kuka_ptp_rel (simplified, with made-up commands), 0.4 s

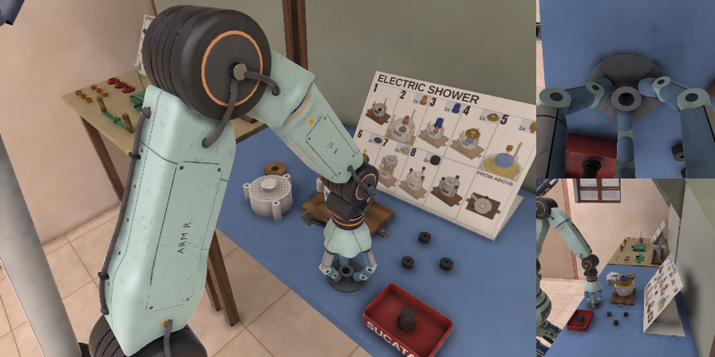R joints 11 12 124 4 33 9, 356 -74 19, 0 0 -100, 92 -39 0, 32, tips 0 -23 147, 21 12 147, -22 12 147. Torso joints 184. Camera -94 -310 658, 58 55 -60, 62 -77 -11

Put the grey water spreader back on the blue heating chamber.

PTP_REL {A1 0.01, A2 -0.02, A3 0.00, A4 -0.01, A5 0.02, A6 -1.28}
GRIP(11.9)
SET_thumb({thumb_x 0.0, thumb_y 5.3, thumb_z -2.6})
SET_index({index_x -7.9, index_y -3.8, index_z -3.9})
SET_middle({middle_x 6.9, middle_y -2.9, middle_z -3.1})
